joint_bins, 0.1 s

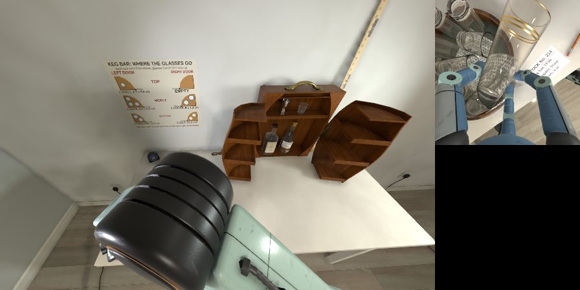R joints -67 40 108 -54 44 -88, 291 397 129, 45 -19 -87, -86 -36 -37, 43, tips 0 -50 148, 15 12 148, -14 12 150. Torso joints 306. Base. Head -3 43. Camera 53 206 784, 73 -4 -68, -5 -100 0

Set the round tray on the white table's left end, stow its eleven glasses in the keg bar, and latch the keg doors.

131 135 114 146 137 102 51 128 128 128 128 128 128 128 128 128 128 128 128 128 128 128
